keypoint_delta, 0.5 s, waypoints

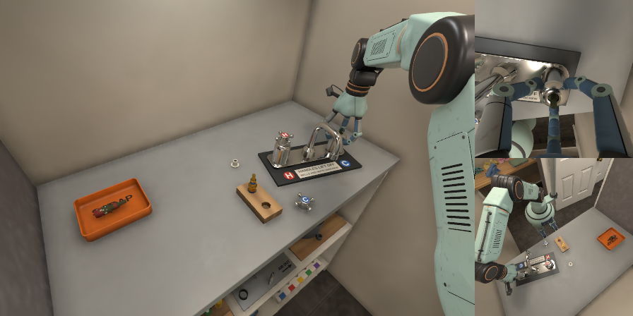R 349 417 626, 0 100 0, 100 0 -5, 42, tips 0 -29 146, 24 14 146, -26 16 146. Base. Camera 490, 3 64 77, 100 -5 0

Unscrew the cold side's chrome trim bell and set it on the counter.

R501498499535500459461500545t500517494i480489491m522487490 B499500500
